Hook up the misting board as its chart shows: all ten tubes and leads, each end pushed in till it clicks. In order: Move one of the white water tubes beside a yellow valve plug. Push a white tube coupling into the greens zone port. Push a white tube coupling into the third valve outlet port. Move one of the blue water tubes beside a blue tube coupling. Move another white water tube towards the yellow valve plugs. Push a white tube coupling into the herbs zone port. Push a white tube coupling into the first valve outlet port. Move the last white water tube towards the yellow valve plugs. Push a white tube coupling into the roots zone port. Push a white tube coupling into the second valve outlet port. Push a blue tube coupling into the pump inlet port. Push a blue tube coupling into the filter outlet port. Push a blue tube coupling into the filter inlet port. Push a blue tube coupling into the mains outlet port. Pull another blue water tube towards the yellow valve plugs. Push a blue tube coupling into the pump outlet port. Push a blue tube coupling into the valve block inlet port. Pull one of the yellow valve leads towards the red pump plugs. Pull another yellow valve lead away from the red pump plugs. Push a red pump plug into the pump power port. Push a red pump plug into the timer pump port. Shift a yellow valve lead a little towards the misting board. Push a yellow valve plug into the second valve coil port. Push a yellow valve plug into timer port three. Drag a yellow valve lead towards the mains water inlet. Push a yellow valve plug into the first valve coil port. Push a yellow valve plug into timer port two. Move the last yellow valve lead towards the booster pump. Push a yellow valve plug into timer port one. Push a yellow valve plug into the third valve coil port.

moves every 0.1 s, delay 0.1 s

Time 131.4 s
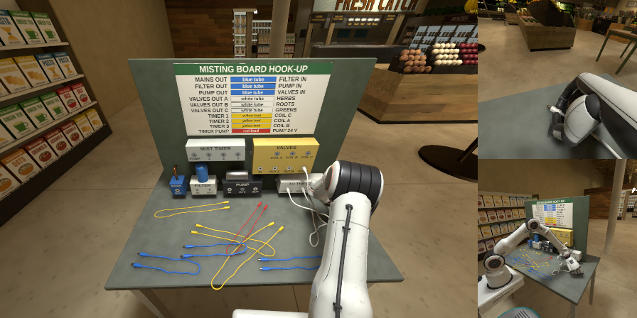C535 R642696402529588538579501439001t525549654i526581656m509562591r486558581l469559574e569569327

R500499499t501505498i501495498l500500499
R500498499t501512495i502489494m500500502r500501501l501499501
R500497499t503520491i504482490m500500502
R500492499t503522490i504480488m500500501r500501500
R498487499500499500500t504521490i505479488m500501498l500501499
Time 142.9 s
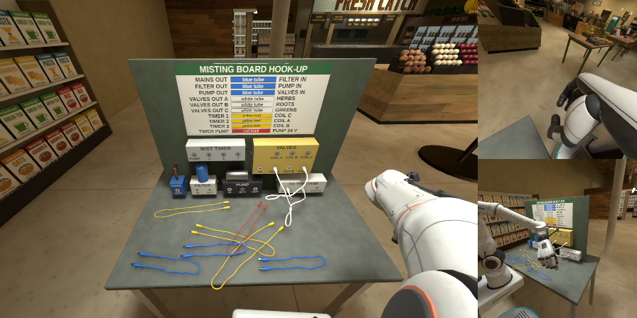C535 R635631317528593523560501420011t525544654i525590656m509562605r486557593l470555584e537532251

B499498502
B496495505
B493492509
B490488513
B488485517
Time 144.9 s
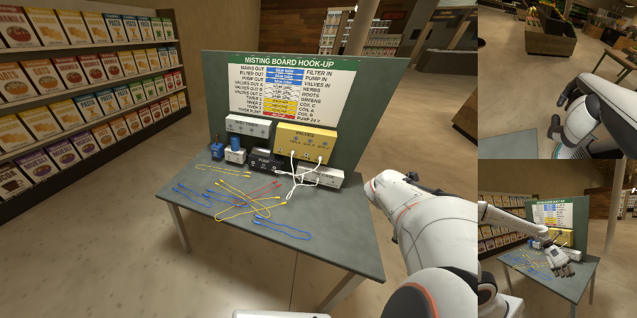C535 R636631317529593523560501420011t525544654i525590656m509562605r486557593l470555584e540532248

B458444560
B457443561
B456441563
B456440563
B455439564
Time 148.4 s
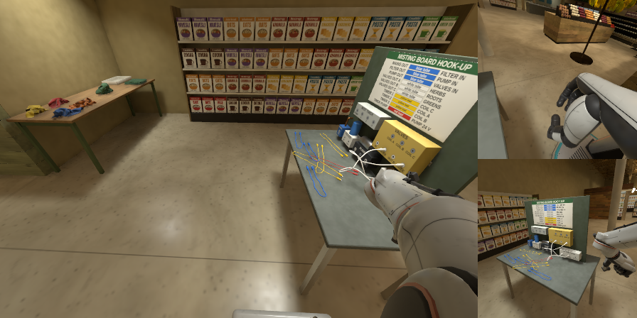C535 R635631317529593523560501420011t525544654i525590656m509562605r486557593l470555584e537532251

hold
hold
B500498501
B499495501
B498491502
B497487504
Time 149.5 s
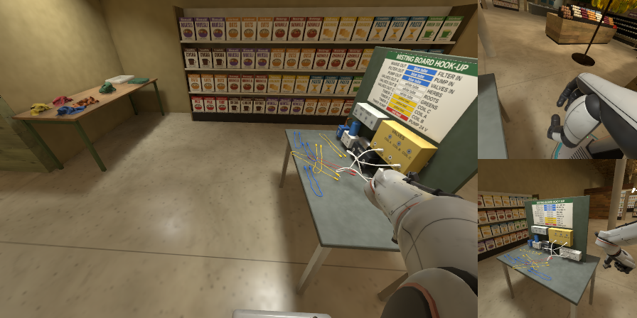C535 R636631317529593523560501420011t525544654i525590656m509562605r486557593l470555584e538532250

B493464510
B492462511
B492458512
B491455513
B490452513
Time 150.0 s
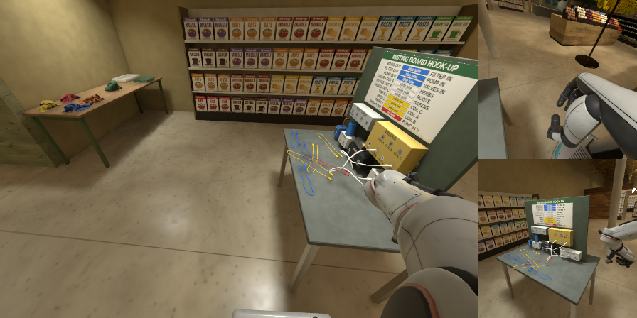C535 R636631317529593523560501420011t525544654i525590656m509562605r486557593l470555584e539532250

B490449514
B490446515
B489443516
B488440516
B487438517
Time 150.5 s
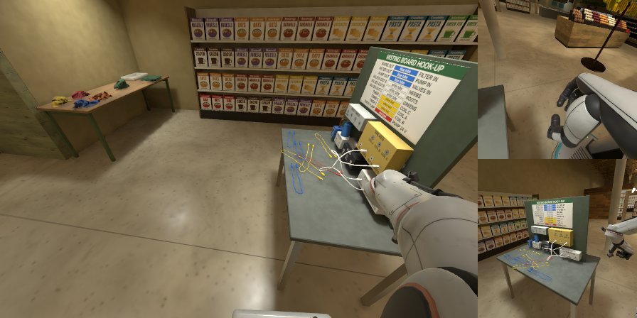C535 R636631317529593523560501420011t525544654i525590656m509562605r486557593l470555584e540532250

B487437517
B487435518
B487433519
B487431519
B487429519
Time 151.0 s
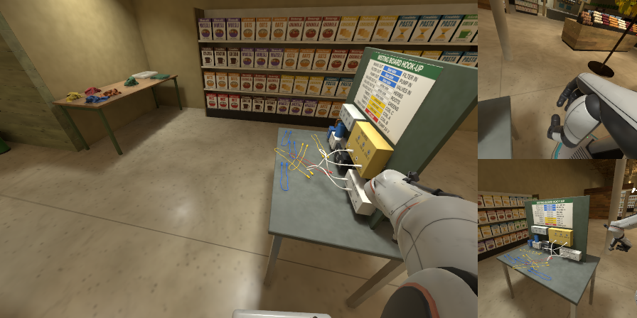C535 R636631317529593523560501420011t525544654i525590656m509562605r486557593l470555584e541532250

B486428520
B486428521
B486427521
B486425520
B485425520
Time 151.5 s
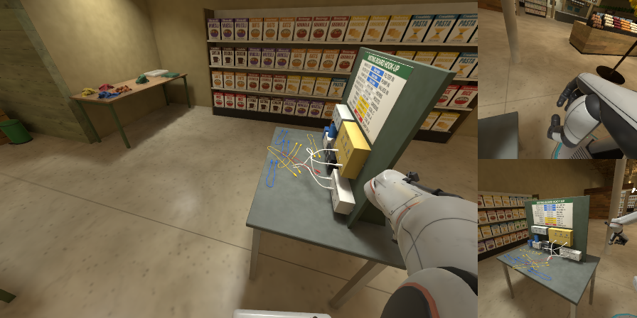C535 R636631317529593523560501420011t525544654i525590656m509562605r486557593l470555584e541532250

B485426520
B486426521
B486426521
B486427520
B486427520
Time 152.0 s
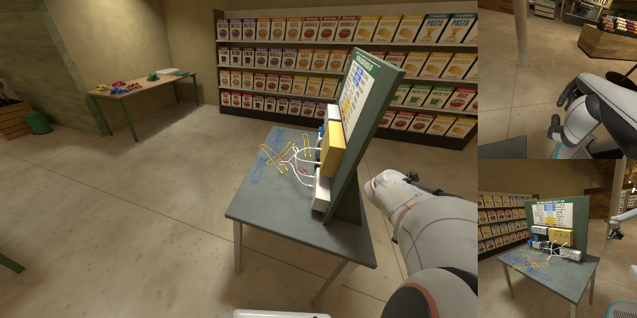C535 R635631317529593523560501420011t525544654i525590656m509562605r486557593l470555584e540532250

B486427520
B486428520
B486430520
B487432519
B487434518
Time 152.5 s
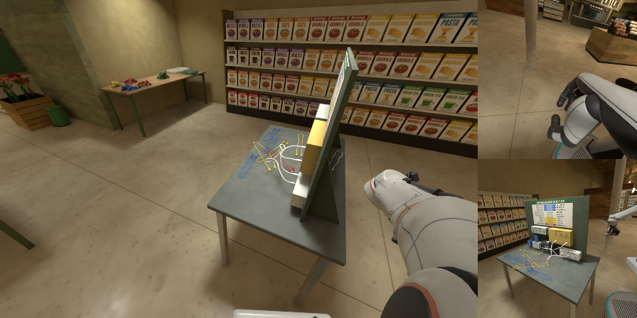C535 R635631317529593523560501420011t525544654i525590656m509562605r486557593l470555584e540532250

B487436518
B488438517
B488439517
B489442516
B489445515
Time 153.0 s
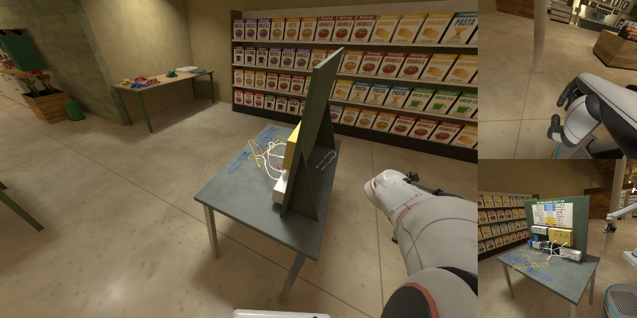C535 R635631317529593523560501420011t525544654i525590656m509562605r486557593l470555584e539532250

B490448514
B490450514
B490453513
B491456512
B492460511
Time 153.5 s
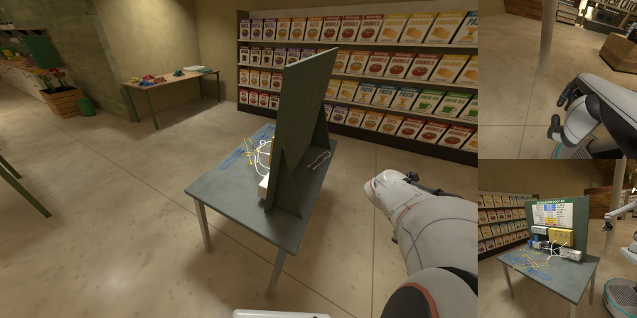C535 R635631317528593523560501420011t525544654i525590656m509562605r486557593l470555584e539532250

B493463510
B493467509
B494471508
B495474508
B496478507
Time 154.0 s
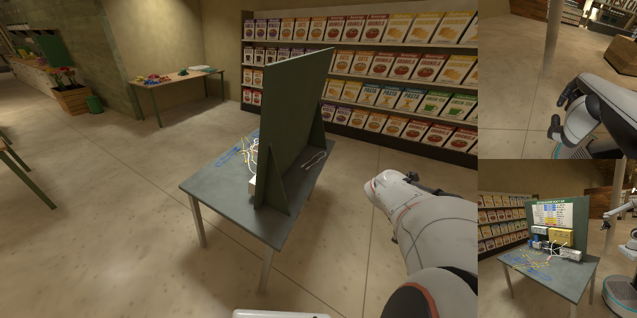C535 R635631317528593523560501420011t525544654i525590656m509562605r486557593l470555584e538532251

B496481505
B496485504
B497489503
B499494502
B500498501
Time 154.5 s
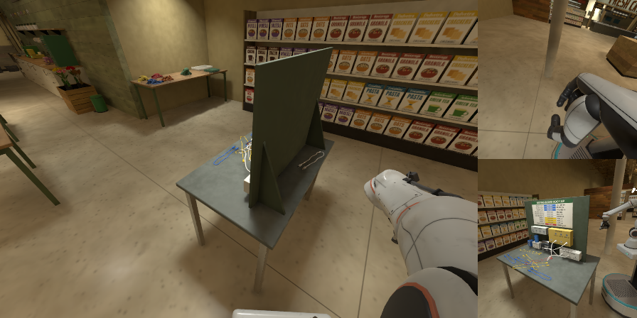C535 R635631317528593523560501420011t525544654i525590656m509562605r486557593l470555584e536532251

hold
hold
hold
hold
B501496503
B504488508
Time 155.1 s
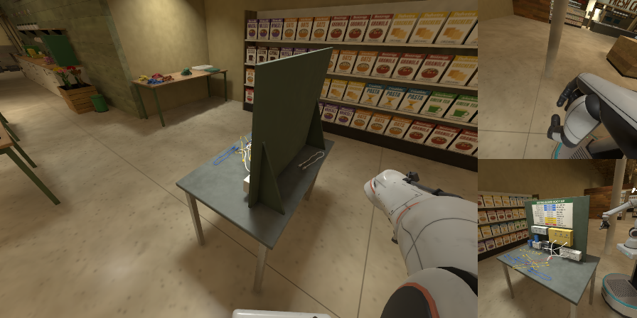C535 R636631317529593523560501420011t525544654i525590656m509562605r486557593l470555584e537532251

B507479513
B509471518
B512463524
B515455529
B517449533
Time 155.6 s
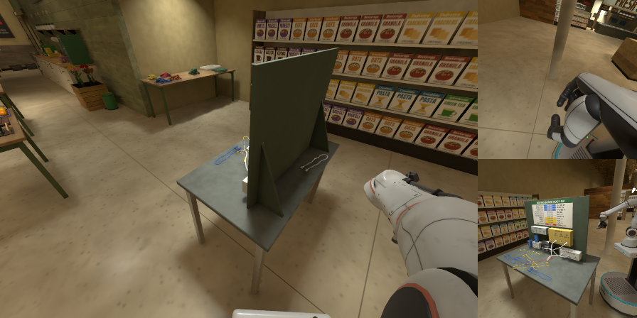C535 R636631317529593523560501420011t525544654i525590656m509562605r486557593l470555584e540532252

B519444537
B520440540
B521437542
B522435543
B523434543
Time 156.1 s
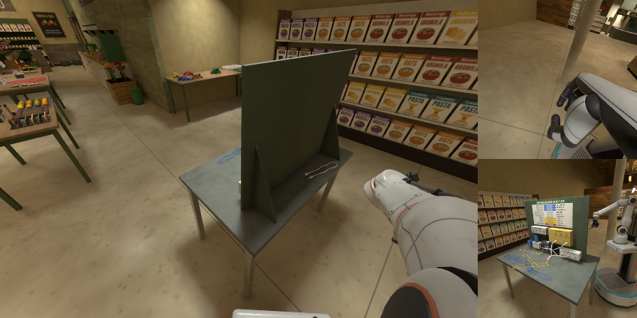C535 R636631317529593523560501420011t525544654i525590656m509562605r486557593l470555584e541532252

B522436542
B521438541
B520441539
B519444537
B517449534
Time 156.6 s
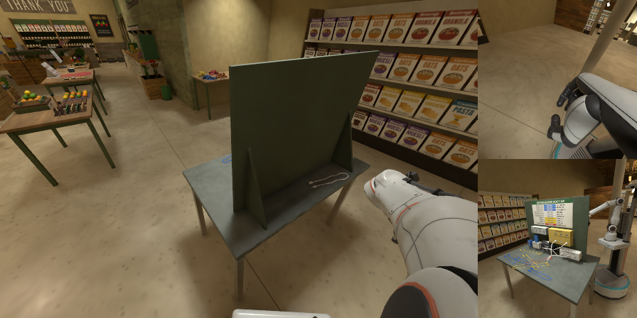C535 R635631317529593523560501420011t525544654i525590656m509562605r486557593l470555584e540532252

B514457529
B512464524
B509472518
B506480513
B504488508
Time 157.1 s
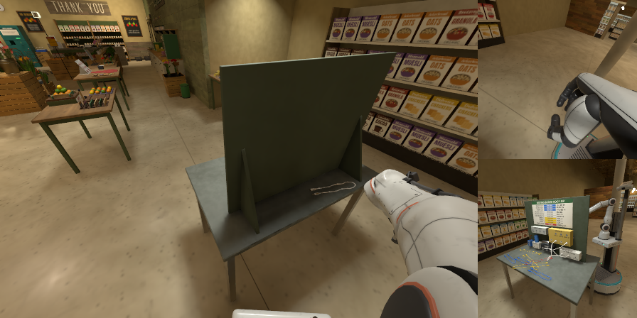C535 R635631317528593523560501420011t525544654i525590656m509562605r486557593l470555584e537532251

hold
hold
hold
hold
hold
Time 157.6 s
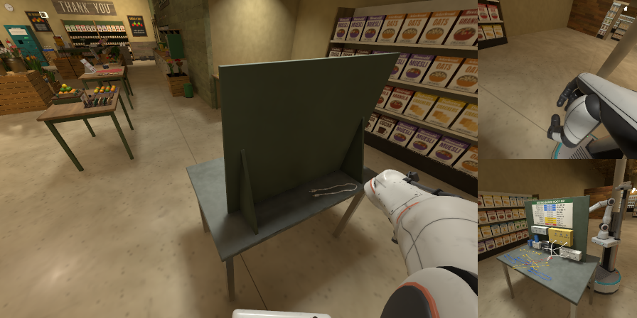C535 R636631317529593523560501420011t525544654i525590656m509562605r486557593l470555584e537532251

B502498499
B507491497
B515480494
B523469490
B530460487
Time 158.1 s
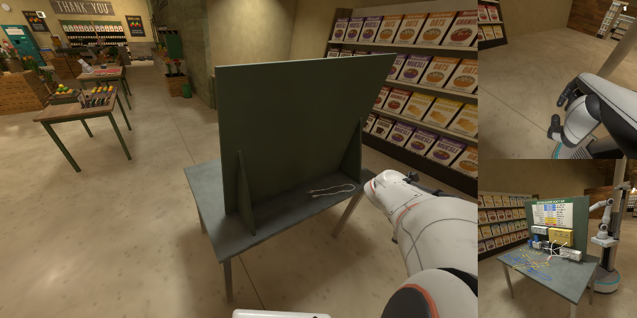C535 R636630317529593523560501420011t525544654i525590656m509562605r486557593l470555584e539532253

B534454485
B536451484
B536452484
B533456485
B529461487
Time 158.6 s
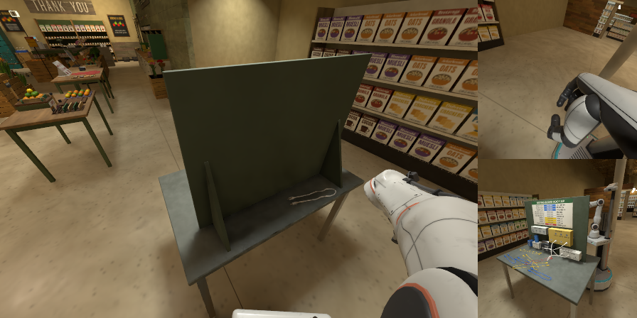C535 R635631317529593523560501420011t525544654i525590656m509562605r486557593l470555584e539532252

B523470490
B515480493
B507491496
hold
hold
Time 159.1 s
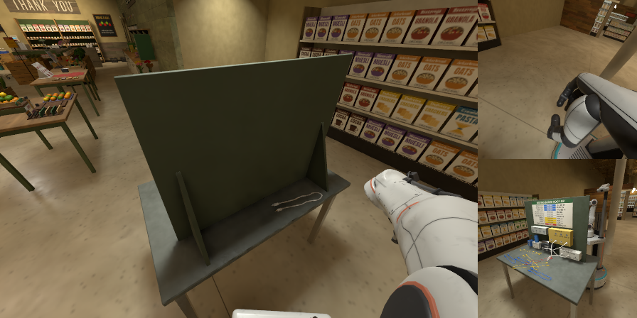C535 R635631317528593523560501420011t525544654i525590656m509562605r486557593l470555584e536532250

hold
hold
R499504511500499500500
R496508524500497500500
R495514539500494499500
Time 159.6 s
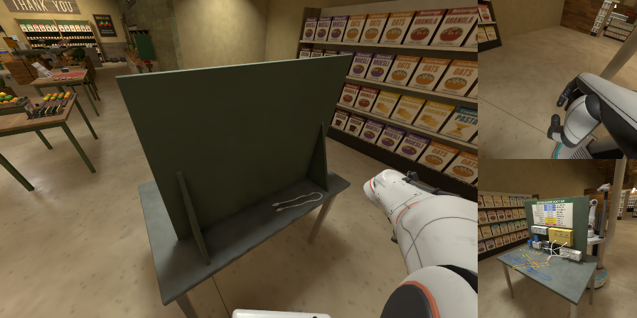C535 R635632320528593523561501421011t525544654i525590656m509562605r486557593l470555584e539531254

R493519549501491499500
R492521554501490500500
R492520554502490500500
R493520555502490500500
R493521555502490500500
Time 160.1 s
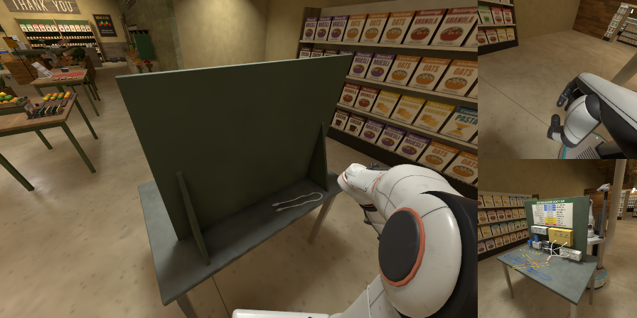C535 R631642347526593528573500431011t525544654i525590656m509562605r486557593l470555584e549532272

R493521554502490500500
R492521554502491499500
R492522553502491499500
R493522553502490500500
R493522553503490500500
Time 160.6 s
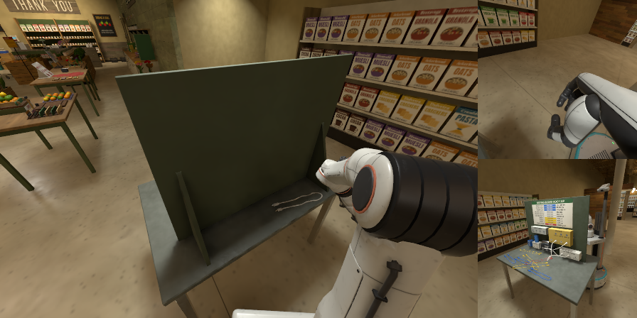C535 R626654377522592532583500444011t525544654i525590656m509562605r486557593l470555584e555539294

R493522553503490500500
R493523552502490499500
R494524552502490499500
R493526552502490499500
R493526551502490500500
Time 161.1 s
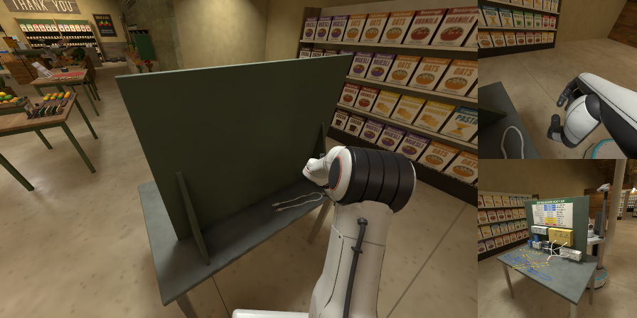C535 R622668407516592537591500460011t525544654i525590656m509562605r486557593l470555584e558552314

R494525544503491500500
R496523536503492499500
R497521525502494499500
R498517515502496500500
R499510507
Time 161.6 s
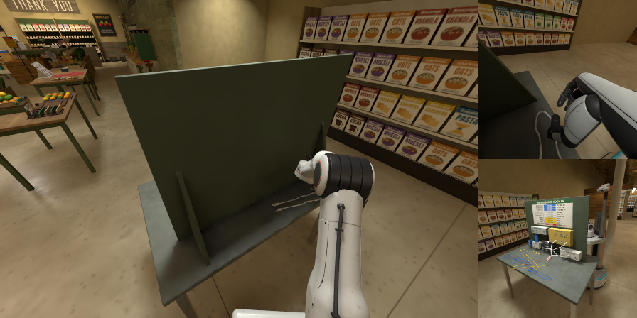C535 R619681426512591540596500472011t525544654i525590656m509562605r486557593l470555584e559564326

hold
hold
hold
hold
hold
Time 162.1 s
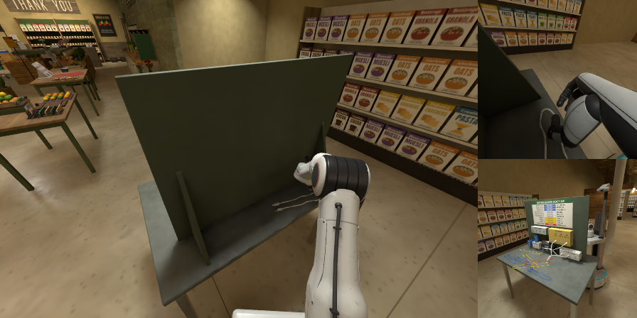C535 R619683428511590541596500473011t525544654i525590656m509562605r486557593l470555584e559564326

R509506505t499494500i499506500
R518514511
R521519513i499504500
R519517513500500499500
R511514507
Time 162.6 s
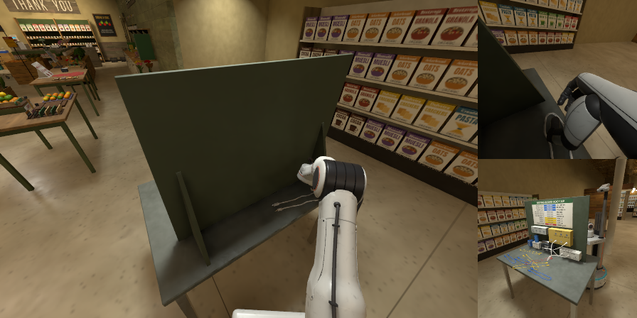C535 R627690433511591541596500473019t523538654i524595656m509562605r486557593l470555584e564573332

R504513502
R500510499
R499508499
hold
hold
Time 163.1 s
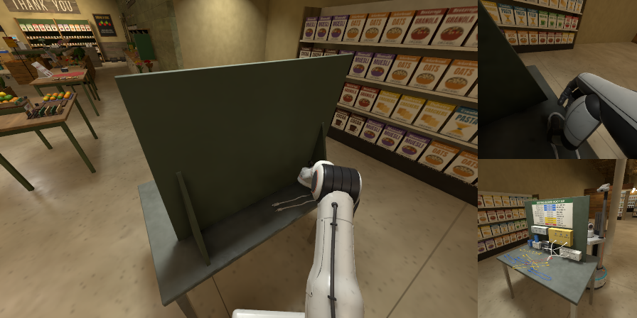C535 R628695434512590541596500473019t523538654i524595656m509562605r486557593l470555584e564577334

R500499499
hold
hold
hold
R499499499
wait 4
R499500499
R499502499
R500503499
R500502500
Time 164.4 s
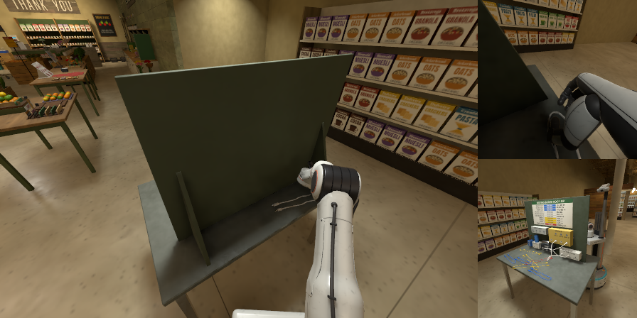C535 R627696434512590541596500473019t524538654i524595656m509562605r486557593l470555584e564577334

R500499499
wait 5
Rt501505500i500498500
Rt501508500i501495500
R500500499
Rt500502500i501495500
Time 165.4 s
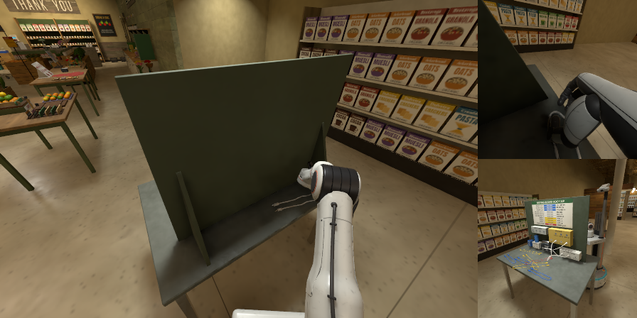C535 R628696434512590541596500473012t524544654i525592656m509562605r486557593l470555584e564577334

Ri500495500
R499500499t500500501i500495500
Rt500502500i500495500
Rt500503500i501495500
R500501499t500504500i501495500
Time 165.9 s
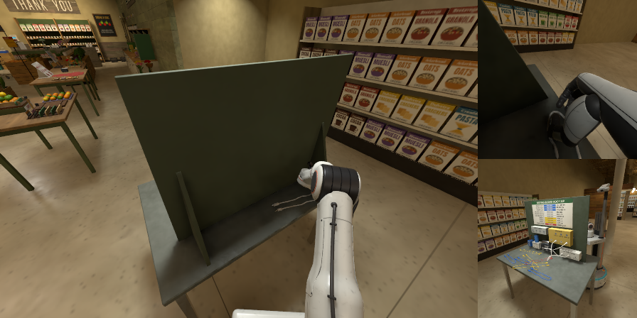C535 R627696434512590541596500473006t525546654i525584657m509562605r486557593l470555584e564577334

Ri500495500
Rt499503500i500495500
R500500499t499503500i500495500
Rt499504500i500495500
Ri501495500
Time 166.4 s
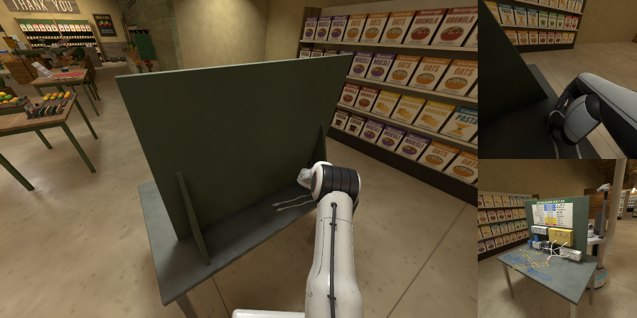C535 R627696434512590541596500473000t525551654i526577657m509562605r486557593l470555584e564577334

Rt500504501i501495500
Rt500504501i501496499
Rt499505500
Rt499502499
Rt500504497i501494496m500500496r500500496l500501497
R501500499l501500496
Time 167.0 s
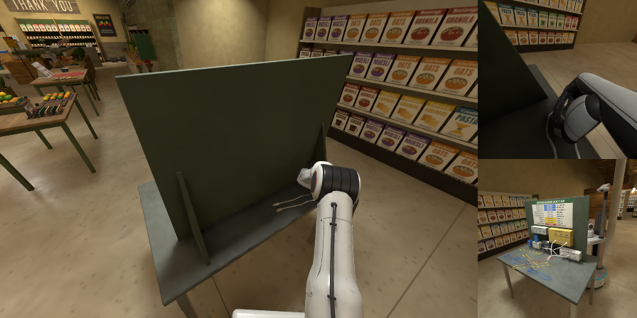C535 R627696434512590541596500473000t525554655i527574658m509562604r486557592l470556583e564577334

Rt500505498m500500495r500500496l501501496
Rm500500495r500500496l501501496
Ri501494497r500501496
Rm500500496r500501496l500501497
Rm500500496r500501496l500501497
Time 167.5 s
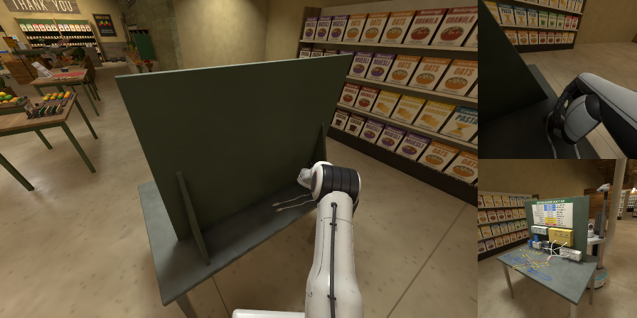C535 R628696434512590541596500473000t525554655i527573657m509562596r486558586l470557577e564577334

R500499499t500507497i501493496m500500496r500501496l500501497
R500498499t501514493i502486491m500501497r500502498
R500496500t502521489i504479486
R500489500t502519490i503481487m500501498r499502498l500501499
R499481499t500515492i501485490m500501497r499501497l500501498
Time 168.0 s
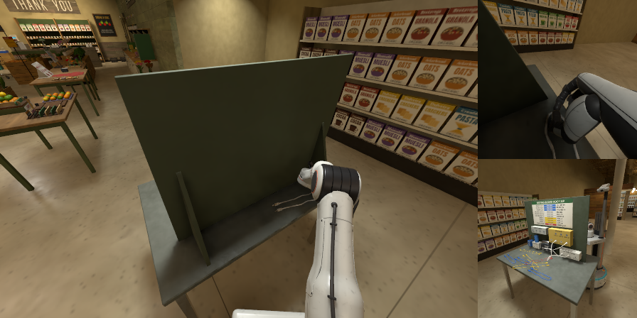C535 R628695434512590541596500473000t525554655i527573658m510563591r486560582l469559574e564576333

R498464495t501512494i502488492m500501497r500501497l500501498
R496447490500501500500r500501498
R494439482500504500500t501513494i502487492
R491442474500507500500t501515492i502485490
R488447468499509500500t501517491i502483488
